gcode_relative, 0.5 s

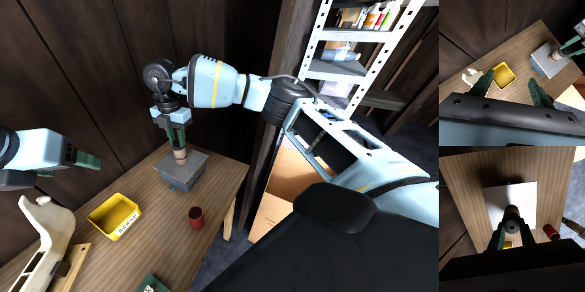R 582 -146 177, -1 0 -100, -83 -56 0, 29. L 505 88 265, 51 -19 -84, -35 -94 0, 73. Base. Camera 179 -47 484, 64 -43 -64, -56 -83 0

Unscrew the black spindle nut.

T1 G91 G1 X0.1 Y-0.6 Z0.3 A0.2 B-0.5 C59.6 S0.0
